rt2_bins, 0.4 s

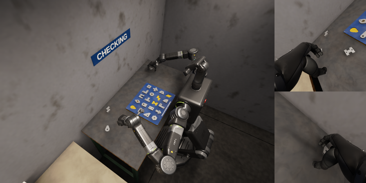R 545 -387 904, 0 1 -100, 100 6 0, 61, tips 15 9 124, 24 85 126, 6 84 125, -10 41 66, -22 39 60. L 331 419 1067, 0 0 -100, -98 18 0, 44, tips 15 -17 124, 24 -76 125, 7 -76 125, -10 -40 66, -21 -39 59. Base. Camera -47 797 2050, 37 -54 -76, -84 -54 -3

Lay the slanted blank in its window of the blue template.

0 159 99 113 127 128 73 92 128 128 128 128 128 128 128 128 128 128 128 128 128 128 128 129 128 128 128 128 128 140 128 128 128 128 128 128 128 128 128 128 128 128 128 128 128 128 128 128
